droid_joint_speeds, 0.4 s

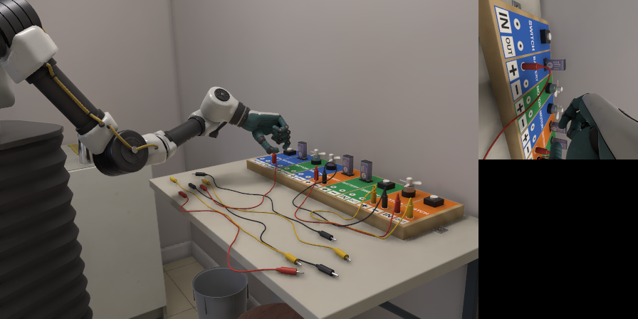R joints 23 18 77 -32 -64 1, 533 -510 956, -13 -73 -68, 97 -22 5, 11, tips 17 29 106, 17 66 108, 7 44 74, -10 41 65, -21 39 60. Torso joints 412. Base. Camera -479 -1007 1261, 81 51 -28, 52 -85 -5

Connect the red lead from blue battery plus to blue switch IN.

[-0.49, 0.20, 0.96, 0.88, -0.52, 0.61, 0.89, 0.000, 0.000, 0.000, 0.000, 0.000, 0.000, 0.000, 0.000, 0.000, 0.000, 0.000, 0.000, 0.000, 0.000, 0.000, 0.000, 0.000, 0.000, 0.000]
